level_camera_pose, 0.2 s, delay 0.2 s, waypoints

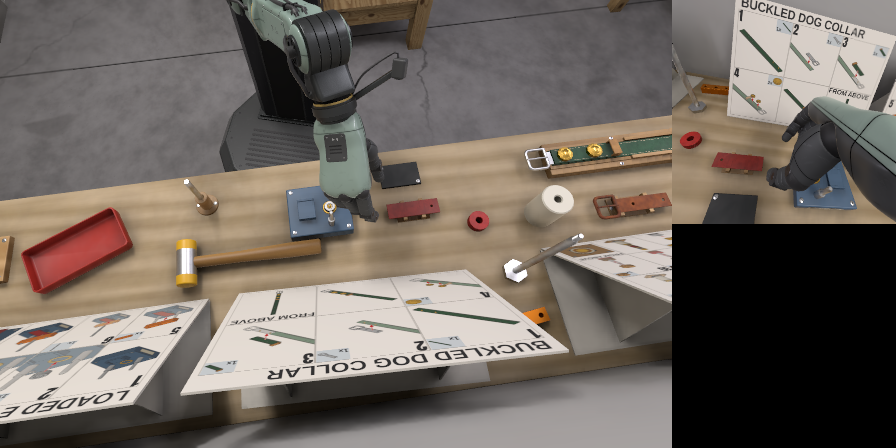R 59 615 274, 38 93 -2, -15 4 -99, 35, tips 20 18 149, 20 91 150, 7 53 89, -13 48 79. Base. Camera 708, -1 94 34, 100 1 0
R515654319538593498485504401035t500500500i500500500m500500500r500500500 B500500500

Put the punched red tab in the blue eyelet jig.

R521657318549587503503502400031t499503500i500497500m501499499
